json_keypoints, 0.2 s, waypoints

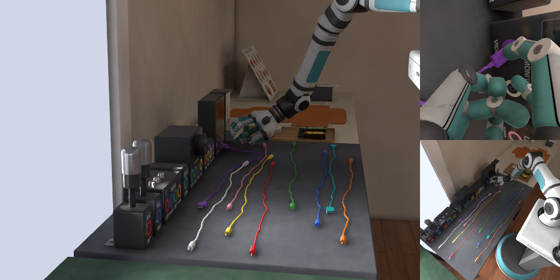R 679 -337 41, 78 26 -57, 47 -85 26, 28, tips 0 11 128, 37 -12 147, 22 31 147, 14 -8 108, 21 8 84. Base. Camera 361 1780 519, 18 -96 -21, -98 -19 0
{"arm": {"points": [585.6, -367.5, 109.6, 667.7, -316.2, 34.7, 690.3, -357.0, 47.1], "thumb": [0.0, 11.3, 127.9], "index": [36.5, -12.0, 146.5], "middle": [22.4, 31.4, 146.9], "ring": [14.4, -8.2, 107.6], "little": [21.1, 8.1, 83.5]}, "base": [0.0, 0.0, 0.000]}

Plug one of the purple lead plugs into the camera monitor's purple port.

{"arm": {"points": [591.5, -373.6, 94.6, 669.4, -310.0, 21.9, 701.4, -361.7, 38.3], "thumb": [0.0, 28.1, 100.0], "index": [36.6, -12.1, 146.5], "middle": [22.4, 31.5, 146.9], "ring": [12.4, -16.7, 93.7], "little": [19.7, 6.0, 93.3]}, "base": [0.1, 0.0, 0.000]}
